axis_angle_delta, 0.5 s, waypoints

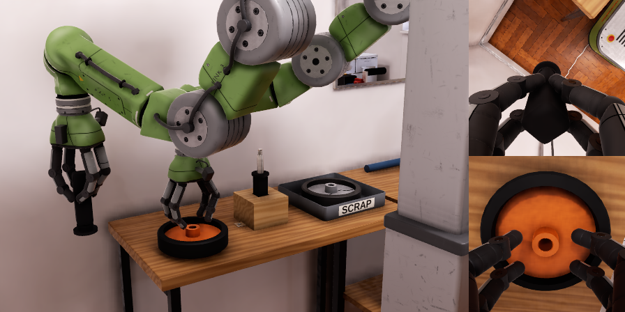R 519 81 801, 0 0 -100, 0 100 0, 48, tips 19 -31 147, 18 32 147, -18 32 147, -18 -32 147. L 461 345 934, 0 0 -100, -84 -54 0, 2, tips 18 9 146, 18 -10 146, -18 -10 146, -18 9 145. Base. Camera -495 673 1274, 79 -55 -27, -58 -82 -2

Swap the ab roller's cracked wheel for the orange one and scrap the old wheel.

right position: 0.2 -0.2 -2.8; rotation: 0.98 0.05 0.20 0.1; gripper: 2.9; thumb: 0.0 1.1 0.0; index: 0.0 -0.9 0.0; middle: 0.0 -0.9 0.0; ring: 0.0 0.9 0.0
left position: 0.0 0.0 0.0; gripper: 0.0; thumb: -0.3 -2.4 -1.4; index: 0.4 3.4 -2.1; middle: 0.3 3.4 -2.3; ring: 0.4 -3.1 -1.9
base: 0.0 0.0 0.0
